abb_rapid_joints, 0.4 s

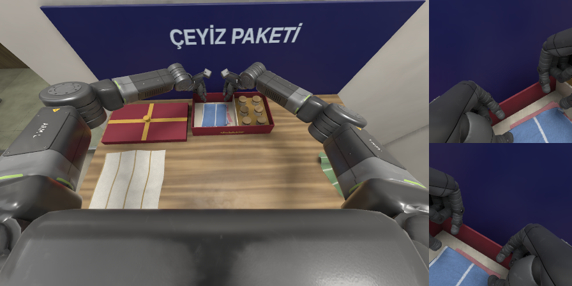R joints 66 22 -72 67 56 -48 43, 630 -54 98, -5 31 -95, 99 15 0, 11, tips 15 28 124, 15 66 126, 7 43 74, -10 40 66, -21 39 60. L joints 78 24 -95 71 59 -41 64, 625 49 100, -2 -31 -95, -100 5 0, 11, tips 15 -28 125, 15 -66 125, 6 -43 74, -10 -40 66, -21 -39 60. Torso joints 342. Base. Head 0 60. Camera 66 0 616, 49 0 -87, 0 -100 0
T_ROB_R: MoveAbsJ [65.7,22.4,-71.7,67.4,56.3,-48.5,42.7], vmax, fine, tool0;
T_ROB_R: g_MoveTo 11.4;
T_ROB_R: Set_thumb [15.2,28.1,123.8];
T_ROB_R: Set_index [15.1,65.6,125.7];
T_ROB_R: Set_middle [6.6,43.3,73.6];
T_ROB_R: Set_ring [-9.5,40.2,65.9];
T_ROB_R: Set_little [-20.9,38.8,59.5];
T_ROB_L: MoveAbsJ [78.1,23.9,-95.0,71.1,59.0,-40.7,64.5], vmax, fine, tool0;
T_ROB_L: g_MoveTo 11.0;
T_ROB_L: Set_thumb [15.0,-28.3,124.7];
T_ROB_L: Set_index [15.3,-65.6,125.4];
T_ROB_L: Set_middle [6.2,-43.2,74.0];
T_ROB_L: Set_ring [-9.7,-39.8,66.4];
T_ROB_L: Set_little [-21.5,-38.8,59.9];
Set_torso [342.0];
Set_base [0.0,0.0,0.0];
Set_head [0.0,59.9];

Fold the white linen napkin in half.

T_ROB_R: MoveAbsJ [67.1,30.6,-71.5,82.4,57.5,-54.6,41.5], vmax, fine, tool0;
T_ROB_R: Set_thumb [15.1,27.7,123.9];
T_ROB_R: Set_index [14.9,66.0,124.9];
T_ROB_R: Set_middle [6.5,43.4,73.0];
T_ROB_R: Set_ring [-9.6,40.3,66.0];
T_ROB_R: Set_little [-20.7,38.7,59.5];
T_ROB_L: MoveAbsJ [83.2,31.6,-97.0,85.4,60.3,-44.2,61.1], vmax, fine, tool0;
T_ROB_L: g_MoveTo 10.9;
T_ROB_L: Set_thumb [14.9,-27.8,124.0];
T_ROB_L: Set_index [14.6,-66.2,125.4];
T_ROB_L: Set_middle [5.8,-43.4,73.7];
T_ROB_L: Set_ring [-9.7,-39.8,66.0];
T_ROB_L: Set_little [-21.0,-39.0,60.2];
Set_torso [340.9];
Set_base [-0.1,0.0,0.0];
